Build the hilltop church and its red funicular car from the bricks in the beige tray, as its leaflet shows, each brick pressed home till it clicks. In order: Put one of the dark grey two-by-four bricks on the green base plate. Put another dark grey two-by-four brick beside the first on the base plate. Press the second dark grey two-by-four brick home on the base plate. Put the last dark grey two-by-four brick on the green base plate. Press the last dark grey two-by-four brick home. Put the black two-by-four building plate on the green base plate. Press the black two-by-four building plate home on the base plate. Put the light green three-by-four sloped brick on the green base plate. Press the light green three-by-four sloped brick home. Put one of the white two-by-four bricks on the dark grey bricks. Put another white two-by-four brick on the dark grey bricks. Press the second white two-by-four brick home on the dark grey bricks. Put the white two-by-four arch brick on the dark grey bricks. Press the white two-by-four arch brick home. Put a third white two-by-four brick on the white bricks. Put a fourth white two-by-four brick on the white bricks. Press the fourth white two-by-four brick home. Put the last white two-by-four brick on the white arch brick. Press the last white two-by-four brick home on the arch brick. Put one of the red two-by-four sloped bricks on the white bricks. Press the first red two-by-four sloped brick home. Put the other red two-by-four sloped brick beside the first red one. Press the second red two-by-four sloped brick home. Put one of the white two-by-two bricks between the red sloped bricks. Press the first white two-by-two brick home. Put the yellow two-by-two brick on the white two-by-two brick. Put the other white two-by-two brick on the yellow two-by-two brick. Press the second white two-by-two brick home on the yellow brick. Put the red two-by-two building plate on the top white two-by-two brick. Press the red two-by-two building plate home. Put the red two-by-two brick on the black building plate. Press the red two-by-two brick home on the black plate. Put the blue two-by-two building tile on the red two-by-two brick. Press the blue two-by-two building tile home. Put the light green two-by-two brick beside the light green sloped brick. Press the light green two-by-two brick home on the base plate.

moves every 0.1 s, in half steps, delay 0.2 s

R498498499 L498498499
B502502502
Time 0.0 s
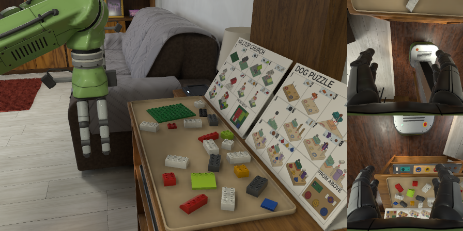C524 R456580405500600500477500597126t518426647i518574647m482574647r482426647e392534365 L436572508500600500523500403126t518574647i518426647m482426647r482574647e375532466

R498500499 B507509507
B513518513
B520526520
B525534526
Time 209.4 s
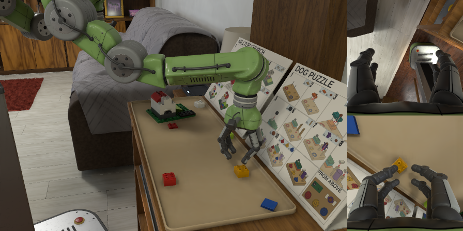C524 R545618440498600500415499553028t518478647i518521646m482522646r482478646e469552452 L416584610500600500556500417126t518574647i518426647m482426647r482574647e374545550

hold
hold
hold
hold
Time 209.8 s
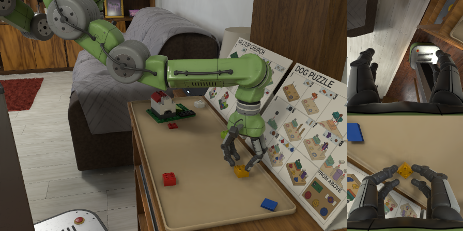C524 R545619438500600500417500555028t518478647i518521646m482522646r482478646e469553452 L416584610500600500556500417126t518574647i518426647m482426647r482574647e374545550

R498510500
R498518500500498500500
R498520502
R498516502
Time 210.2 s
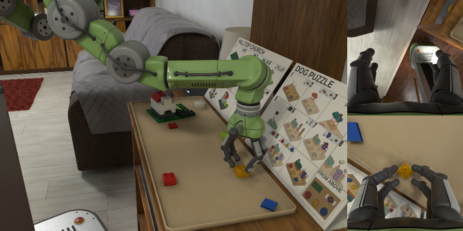C524 R545622438500600500416500555028t518478647i518521646m482522646r482478646e470553452 L416584610500600500556500417126t518574647i518426647m482426647r482574647e374545550

R498510500
R498504500
hold
hold
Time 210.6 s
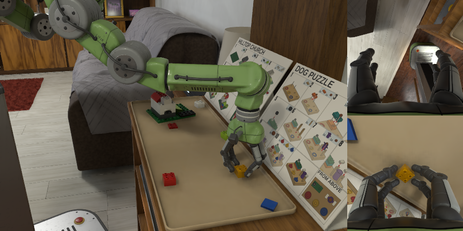C524 R545625439500600500416500555028t518478647i518521646m482522646r482478646e470553452 L416584610500600500556500417126t518574647i518426647m482426647r482574647e374545550

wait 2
Rt500503500i500498500m500498500r500502500
Rt500509500i500492500m500492500r500508500
Rt500509500i500492500m500491500r500509500
Rt500507498i500490497m500490497r500510497
Rt500502500i500499500m500499500r500501500
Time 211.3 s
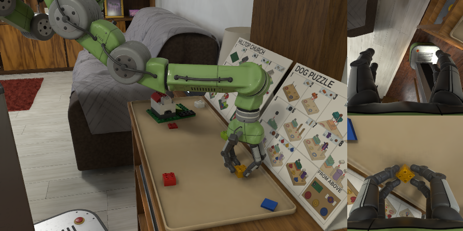C524 R545625439500600500416500555014t518485647i518516646m482516646r482484647e470553452 L416584610500600500556500417126t518574647i518426647m482426647r482574647e374545550

Rt500504499i500495499m500496499r500504499
Rt500514494i500482493m500483493r500518493
Rt500522488i500469483m500470483r500530483
Rt500523487i500468481m500468481r500531481
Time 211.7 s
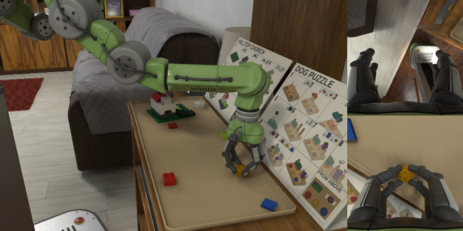C524 R545625439500600500416500555008t518488646i518512646m482512646r482488646e470553452 L416584610500600500556500417126t518574647i518426647m482426647r482574647e374545550

Rt499519490i500472483m500471483r500529483
Rt499517491i500472484m500472484r500528484
Ri500473484
Ri500473485m500472485r500527485
R496496500m500473485
R492492508
R486484520500498500500
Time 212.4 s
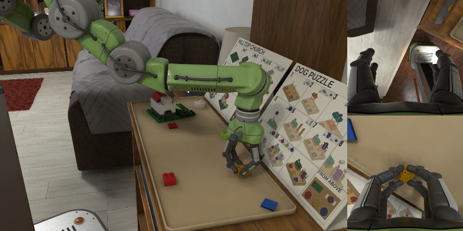C524 R545625439500600500416500555004t520491645i518511645m482511645r482489645e470553452 L416584610500600500556500417126t518574647i518426647m482426647r482574647e374545550

R471474548500496500500
R455460574500494500500
R441446597500494500500t498516492i501474485m501473485r501527485
R435436611500492500500
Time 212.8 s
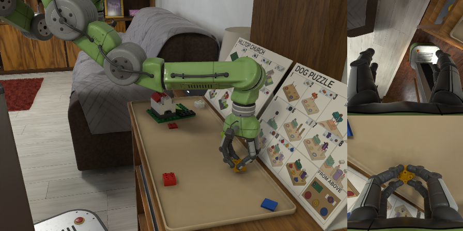C524 R541620446500600500415500553004t520491645i518511645m482511645r482489645e462556456 L416584610500600500556500417126t518574647i518426647m482426647r482574647e374545550

R433436615500492502500
R433442615500492504500
R433454615502492504500
R433466615502490502500i501474486m501474486r501526486
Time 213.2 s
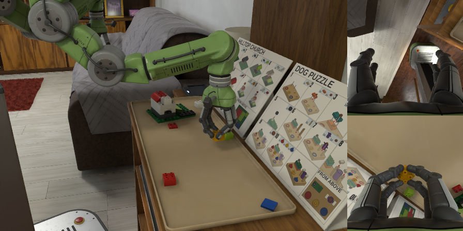C524 R527607470501600499412502548004t519491645i518511645m482511645r482489645e450558463 L416584610500600500556500417126t518574647i518426647m482426647r482574647e374545550

R433480615502490502500
R433492615502492502500
R433498615500492502500
R433498615502492502500
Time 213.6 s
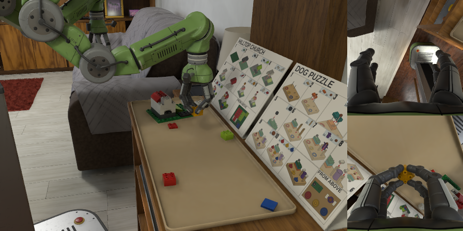C524 R511600499501600499409501541004t519491645i518511645m482511645r482489645e443558468 L416584610500600500556500417126t518574647i518426647m482426647r482574647e374545550

R433500613502492502500i501474486m501474486r501526486
R435500609502492502500i501474486m501474486r501526486
R445500593502492502500t498516492i501474486m501474486r501526486
R457502570i501474486m501474486r501526486
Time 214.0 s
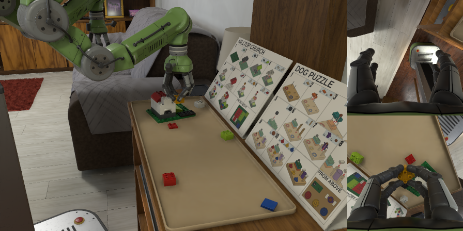C524 R499601521501600498407501536004t519491645i518511645m482511645r482489645e441558475 L416584611500600500556500417126t518574647i518426647m482426647r482574647e374545550

R474506540502498500500i501474486m501474486r501526486
R490508516i501475486m501474486r501526486
Ri502475486m502474486r502526486
R498502498i502475486m502474486r502526486
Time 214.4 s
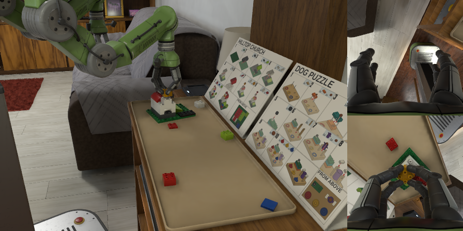C524 R492602534501600498406501533004t519490645i518511645m482511645r482489645e441558479 L416584611500600500556500417126t518574647i518426647m482426647r482574647e374545550

R498500498i502475486m502474486r502526486
Ri502475486m502474486r502526486
Ri502475486m502474486r502526486
R500502500i502475486m502474486r502526486
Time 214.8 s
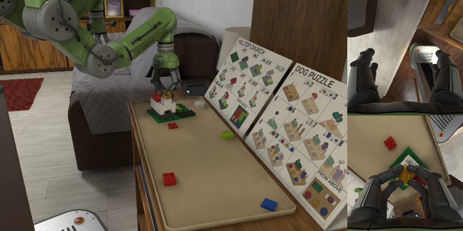C524 R491602534500600499406501533004t519490645i518511645m482511645r482489645e441558479 L416584610500600500556500417126t518574647i518426647m482426647r482574647e374545550

R500504500498500500500i502475486m502474486r502526486
R498504498i502475486m502474486r502526486
R498504498i502475486m502474486r502526486
Ri502475486m502474486r502526486
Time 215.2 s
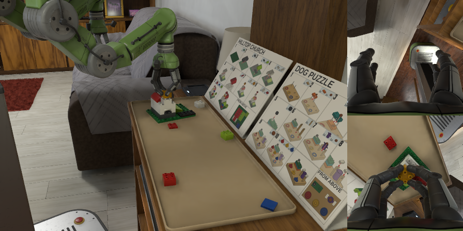C524 R492603534500600498406501533004t519490645i518511645m482511645r482489645e441558479 L416584611500600500556500417126t518574647i518426647m482426647r482574647e374545550

R500502498i502474486m502474486r502526486
Ri502474486m502474486r502526486
Ri502474485m502474486r502526485
Rt498515492i502474485m502474486r502526485
Ri502474485m502474486r502526485
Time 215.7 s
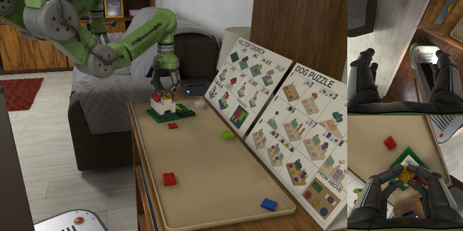C524 R492603534500600498406501533004t519490645i518511645m482511645r482489645e441559479 L416584611500600500556500417126t518574647i518426647m482426647r482574647e374545550

R500502498i502474486m502474486r502526486
R500508498t498516492i502474485m502474485r502527485
R498512498i502474485m502473485r502527485
R498514498i502474485m502474486r502527485
R500518498i502474485m502474486r502527485
R500516498i502474485m502474486r502527485
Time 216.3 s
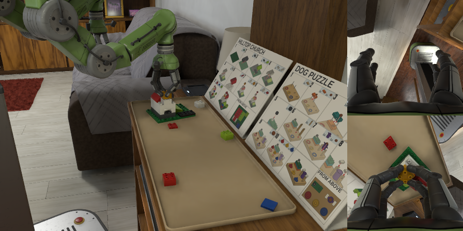C524 R491604534500600498406501533004t519490645i518511645m482511645r482489645e441559479 L416584610500600500556500417126t518574647i518426647m482426647r482574647e374545550

R498516498t499518491i500474486
hold
hold
R500508498
R500502498
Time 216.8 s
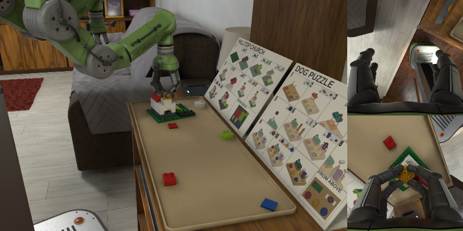C524 R491604534501600499406501533004t519491645i518511645m482511645r482489645e441559479 L416584610500600500556500417126t518574647i518426647m482426647r482574647e375545550

R500500498
hold
hold
Rt499513494i500480490m500480490r500520490
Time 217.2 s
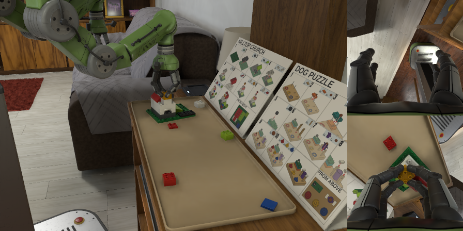C524 R492604534500600498406501533004t519491645i518511645m482511645r482489645e441559479 L416584611500600500556500417126t518574647i518426647m482426647r482574647e375545550

Rt500504498i500493497m500493497r500507497
Rt500499500i500501500m500501500r500499500
Rt500499500i500501500m500501500r500499500
Rt500498500i500501500m500501500r500499500
Rt500498500i500501500m500502500r500498500
Rt499493500i500505500m500505500r500494500
R498500498t499491501i500507501m500507501r500492501
Rt499493501i500507501m500506501r500494501
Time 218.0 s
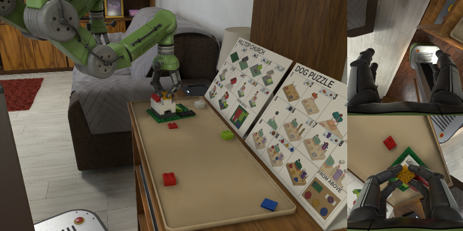C524 R492604534500600498406501533013t520486645i518515646m482516645r482485645e441559479 L416584611500600500556500417126t518574647i518426647m482426647r482574647e374545550

Ri500503501m500503501
hold
hold
R500486498t500494500i500506500m500506500r500494500
R500470500t500490500i500510500m500510500r500490500
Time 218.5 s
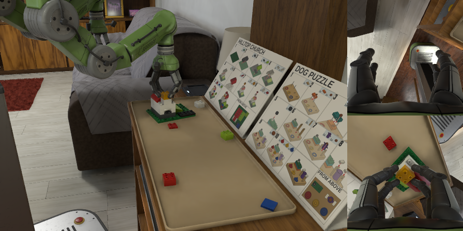C524 R491604534500600498406501533026t519479646i518521647m482521647r482479646e441559479 L416584611500600500556500417126t518574647i518426647m482426647r482574647e374545550

R508460508500508500500
R522460522500518500500
R548482544500536500500
R571512563502554500500
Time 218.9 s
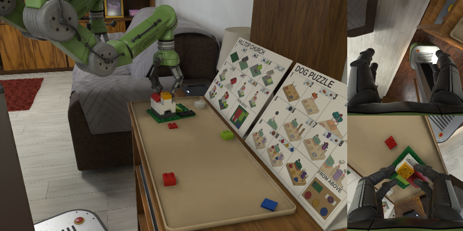C524 R494597537500600498408501539044t519470646i518530647m482530647r482470646e444556482 L416584610500600500556500417126t518574647i518426647m482426647r482574647e374545550

R587544577502566500500
R591570581502570498500
R581582571504564496500
R563580557506550496500
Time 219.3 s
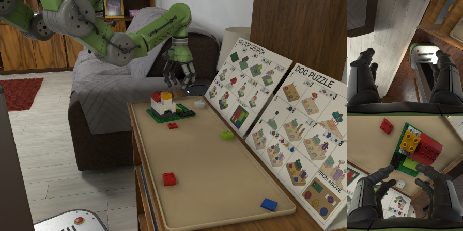C524 R509604550499600497430501572045t519469646i518531647m482531647r482469646e460550498 L416584611500600500556500417126t518574647i518426647m482426647r482574647e374545550

R534558534506530496500
R512534514504516496500
R502518502
hold
